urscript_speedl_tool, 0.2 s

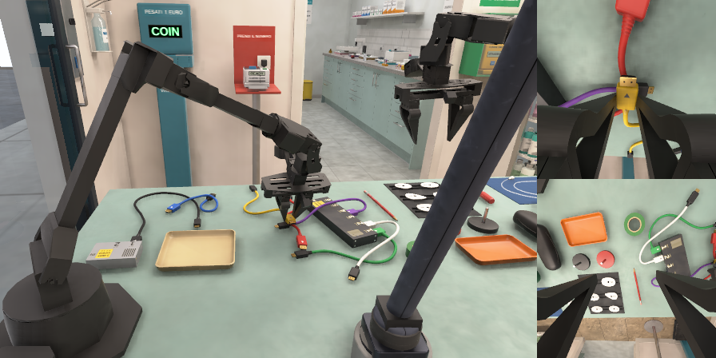R 326 189 684, 8 100 3, -99 8 -6, 66. L 52 398 734, -14 95 27, -95 -5 -31, 19. Camera 426, 1 38 92, 100 -1 0

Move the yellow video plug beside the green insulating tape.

speedl(in_tool([0.000, 0.000, 0.000, 0.00, 0.00, 0.00]), a=5) # right
rq_move(0) # right
speedl(in_tool([0.000, 0.000, 0.000, 0.00, 0.00, 0.00]), a=5) # left
rq_move(198) # left
